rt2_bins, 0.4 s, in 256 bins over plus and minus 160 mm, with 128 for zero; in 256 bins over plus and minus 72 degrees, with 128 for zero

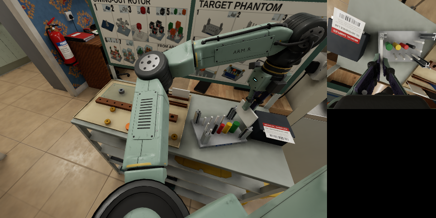R 410 -456 1007, 0 0 -100, 27 96 0, 5. Base. Head -23 47. Camera 229 -31 1347, 63 -27 -73, -39 -92 0

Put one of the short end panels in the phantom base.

0 128 128 95 128 128 128 255 128 128 128 128 128
